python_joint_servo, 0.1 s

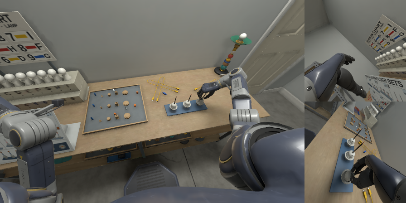R joints 53 60 -36 31 66 -95 -104, 504 -470 102, 1 0 -100, 35 94 0, 12, tips 14 33 124, 24 60 125, 6 61 125, -10 40 66, -21 39 59. L joints 82 28 -73 134 -39 -82 33, 397 457 393, 34 71 -62, -45 -46 -77, 96, tips 15 12 123, 21 -106 124, 4 -106 125, -13 -107 122, -28 -104 102. Torso joints 609. Base. Head -11 54. Camera 105 -15 711, 58 -12 -81, -20 -98 0
right.servo_j([0.916, 1.045, -0.625, 0.536, 1.161, -1.659, -1.824])
right.gripper.move(0.012)
right.move_thumb(0.014, 0.033, 0.124)
right.move_index(0.024, 0.060, 0.125)
right.move_middle(0.006, 0.061, 0.125)
right.move_ring(-0.010, 0.040, 0.066)
right.move_little(-0.021, 0.039, 0.059)
left.servo_j([1.428, 0.483, -1.266, 2.347, -0.685, -1.434, 0.583])
left.gripper.move(0.096)
left.move_thumb(0.015, 0.012, 0.123)
left.move_index(0.021, -0.106, 0.124)
left.move_middle(0.004, -0.106, 0.125)
left.move_ring(-0.013, -0.107, 0.122)
left.move_little(-0.028, -0.104, 0.102)
torso.move(0.609)
base.move(0.000, 0.000, 0.000)
head.move(-0.197, 0.936)

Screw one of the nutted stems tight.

right.servo_j([0.916, 1.043, -0.624, 0.535, 1.160, -1.658, -1.824])
right.move_index(0.024, 0.061, 0.125)
right.move_middle(0.006, 0.062, 0.125)
left.servo_j([1.427, 0.484, -1.266, 2.346, -0.685, -1.435, 0.584])
